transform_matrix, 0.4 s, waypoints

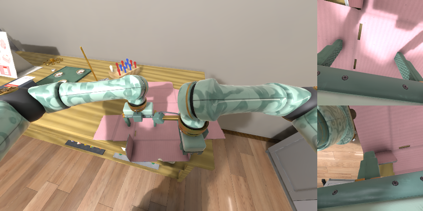R 371 -84 76, -1 -1 -100, 100 2 -1, 0. L 504 78 15, 1 0 -100, 0 -100 0, 110. Base. Head 0 46. Camera 221 -1 428, 70 0 -72, 0 -100 0
right matrix: -0.018 1.000 -0.013 0.371 1.000 0.018 -0.008 -0.084 -0.008 -0.013 -1.000 0.076; gripper: 0.000
left matrix: 1.000 -0.001 0.012 0.504 0.000 -1.000 -0.001 0.078 0.012 0.001 -1.000 0.015; gripper: 0.110
base: 0.000 0.000 0.000
head: 0.000 0.803

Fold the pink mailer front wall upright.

right matrix: -0.018 0.999 -0.043 0.327 1.000 0.018 0.006 -0.052 0.007 -0.043 -0.999 0.028
left matrix: 1.000 0.004 0.004 0.504 0.004 -1.000 -0.011 0.077 0.004 0.011 -1.000 0.000
base: 0.000 0.000 -0.001
head: -0.002 0.804
